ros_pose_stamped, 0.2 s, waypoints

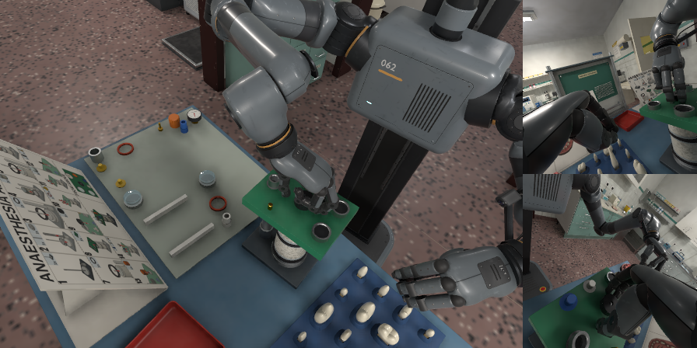R 503 -32 228, 0 0 -100, -30 96 0, 46, tips 17 15 123, 26 78 125, 6 78 125, -13 40 67. L 529 177 235, 23 -53 -82, -84 32 -44, 0, tips 16 -38 123, 24 -49 124, 6 -50 124, -13 -51 121. Base. Camera 849 101 723, -53 -35 -77, -62 78 7
right_pose: {position: {x: 0.5032, y: -0.0323, z: 0.2283}, orientation: {x: -0.150, y: 0.989, z: 0.001, w: 0.002}}
right_gripper: {position: 0.0464}
right_thumb: {thumb_x: 0.0173, thumb_y: 0.0152, thumb_z: 0.1233}
right_index: {index_x: 0.0264, index_y: 0.0782, index_z: 0.1246}
right_middle: {middle_x: 0.0056, middle_y: 0.0780, middle_z: 0.1246}
right_ring: {ring_x: -0.0131, ring_y: 0.0399, ring_z: 0.0669}
left_pose: {position: {x: 0.5294, y: 0.1769, z: 0.2354}, orientation: {x: 0.504, y: -0.810, z: 0.297, w: 0.044}}
left_gripper: {position: 0.0000}
left_thumb: {thumb_x: 0.0157, thumb_y: -0.0381, thumb_z: 0.1232}
left_index: {index_x: 0.0236, index_y: -0.0490, index_z: 0.1243}
left_middle: {middle_x: 0.0056, middle_y: -0.0501, middle_z: 0.1240}
left_ring: {ring_x: -0.0130, ring_y: -0.0515, ring_z: 0.1210}
base: {forward: 0.0000, left: 0.0000, turn_left: 0.000}

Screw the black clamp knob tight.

right_pose: {position: {x: 0.5030, y: -0.0313, z: 0.2281}, orientation: {x: -0.352, y: 0.936, z: 0.001, w: -0.002}}
right_gripper: {position: 0.0370}
right_thumb: {thumb_x: 0.0173, thumb_y: 0.0200, thumb_z: 0.1233}
right_index: {index_x: 0.0264, index_y: 0.0736, index_z: 0.1246}
right_middle: {middle_x: 0.0056, middle_y: 0.0734, middle_z: 0.1246}
right_ring: {ring_x: -0.0132, ring_y: 0.0399, ring_z: 0.0662}
left_pose: {position: {x: 0.5294, y: 0.1772, z: 0.2353}, orientation: {x: 0.504, y: -0.810, z: 0.297, w: 0.044}}
left_thumb: {thumb_x: 0.0158, thumb_y: -0.0412, thumb_z: 0.1224}
left_index: {index_x: 0.0236, index_y: -0.0519, index_z: 0.1243}
left_middle: {middle_x: 0.0056, middle_y: -0.0499, middle_z: 0.1233}
left_ring: {ring_x: -0.0135, ring_y: -0.0521, ring_z: 0.1211}
base: {forward: -0.0001, left: 0.0000, turn_left: 0.000}
